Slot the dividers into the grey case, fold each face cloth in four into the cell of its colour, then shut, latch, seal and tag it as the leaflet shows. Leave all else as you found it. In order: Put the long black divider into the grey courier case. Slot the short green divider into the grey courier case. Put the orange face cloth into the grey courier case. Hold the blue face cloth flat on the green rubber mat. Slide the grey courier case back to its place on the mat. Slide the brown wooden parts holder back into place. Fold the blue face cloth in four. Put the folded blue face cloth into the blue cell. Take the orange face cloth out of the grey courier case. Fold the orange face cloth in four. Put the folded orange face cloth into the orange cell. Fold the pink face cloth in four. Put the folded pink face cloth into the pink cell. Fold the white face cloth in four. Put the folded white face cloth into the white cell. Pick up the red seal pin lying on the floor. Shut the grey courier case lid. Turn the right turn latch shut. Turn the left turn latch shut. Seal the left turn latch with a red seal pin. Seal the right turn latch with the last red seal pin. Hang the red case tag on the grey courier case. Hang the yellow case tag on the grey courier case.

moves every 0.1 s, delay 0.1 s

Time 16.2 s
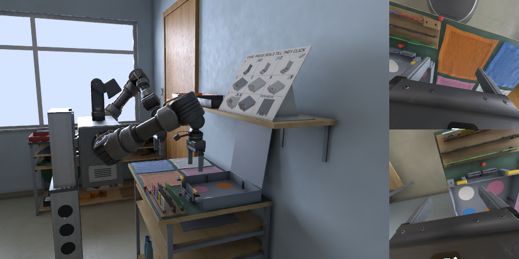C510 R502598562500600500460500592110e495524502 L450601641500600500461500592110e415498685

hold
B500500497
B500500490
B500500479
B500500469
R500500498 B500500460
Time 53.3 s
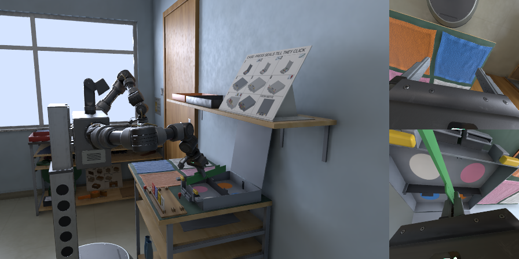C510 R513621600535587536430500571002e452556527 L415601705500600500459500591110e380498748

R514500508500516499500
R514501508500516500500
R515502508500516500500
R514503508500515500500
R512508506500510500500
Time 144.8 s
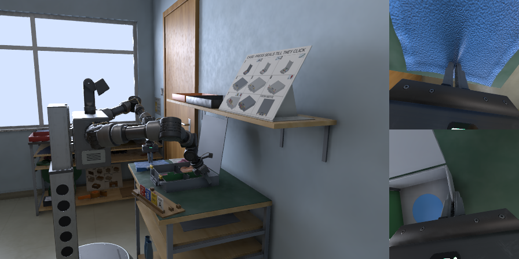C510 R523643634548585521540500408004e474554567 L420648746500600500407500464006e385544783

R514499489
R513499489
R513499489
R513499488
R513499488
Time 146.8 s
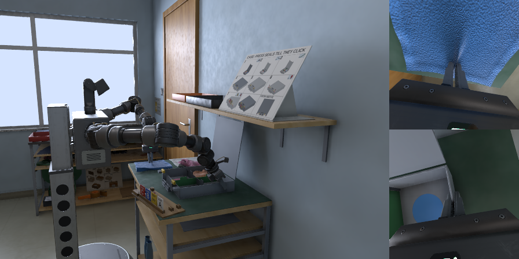C510 R543643612549585521538500408004e471559556 L420648746500600500407500464006e385544783

R511499487
R511499487
R511499486
R511499487
R511499487
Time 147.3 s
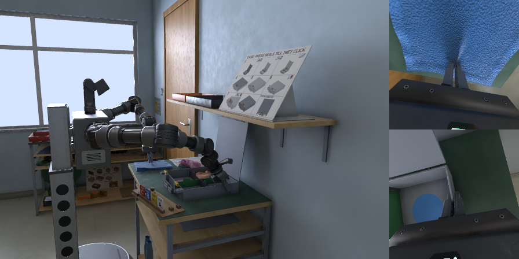C510 R548643607549585521538500408004e471560555 L420648746500600500407500464006e385544783

R511499487500502500500
R511499486
R511499486
R511499486
R510499487
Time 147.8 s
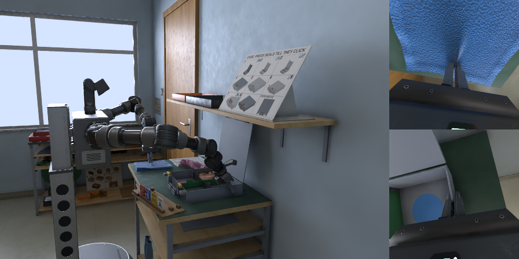C510 R552643601549585520538500407004e470561554 L420648746500600500407500464006e385544783

R510499487
R511499487
R512499487
R512499487
R511499487500502500500
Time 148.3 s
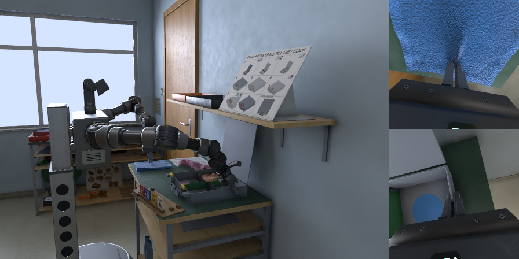C510 R557643596549585520538500408004e471562555 L420648746500600500407500464006e385544783

R511499487
R511499487
R511499487
R511499488
R511499487
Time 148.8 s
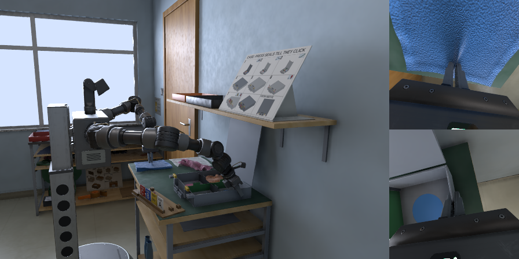C510 R561643591549585520538500407004e471563556 L420648746500600500407500464006e385544783

R511499487
R511499487
R512499487
R512499487500502500500
R511499488
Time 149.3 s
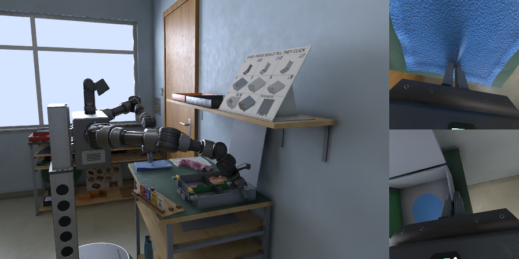C510 R566643585549585520538500407004e473565559 L420648746500600500407500464006e385544783

R510499488
R509499489
R506499492
R504499495
R503499496
